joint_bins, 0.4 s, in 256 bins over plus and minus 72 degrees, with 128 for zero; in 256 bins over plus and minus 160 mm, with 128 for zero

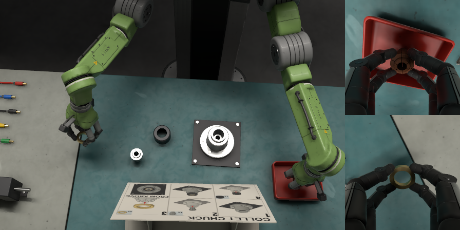R joints 15 -26 64 68 147 105 -119, 516 -312 969, 33 -9 -94, -32 -95 -2, 22, tips 19 -19 146, 18 19 146, -18 18 146, -18 -19 146. L joints 23 0 58 34 36 -112 128, 512 381 908, 0 0 -100, 41 -91 0, 15, tips 20 14 145, 18 -17 145, -18 -17 146, -18 16 145. Torso joints 827. Base. Camera 858 82 2175, -36 -10 -93, -19 98 -3

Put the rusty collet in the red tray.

128 128 128 128 128 128 128 16 128 128 128 128 128 128 128 129 127 128 129 127 128 127 129 128 128 127 128 43 128 139 132 128 113 133 128 112 133 128 142 133 128 128 128 128
